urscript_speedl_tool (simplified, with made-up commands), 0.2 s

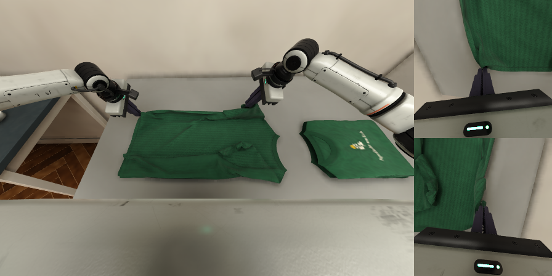R 181 424 440, -20 92 33, -3 -34 94, 3. L -322 479 434, -2 94 35, -3 35 -94, 2. Base. Head 0 58. Camera 1353, 0 85 53, 100 0 0

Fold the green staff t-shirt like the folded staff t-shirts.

right: speedl(in_tool([0.007, -0.074, -0.013, 0.11, -0.04, -0.41]), a=5)
right: rq_move(254)
left: speedl(in_tool([-0.001, 0.029, -0.007, -0.12, 0.00, -0.62]), a=5)
left: rq_move(255)
set_base([0.000, 0.000, 0.00])
set_head([0.00, 0.00])
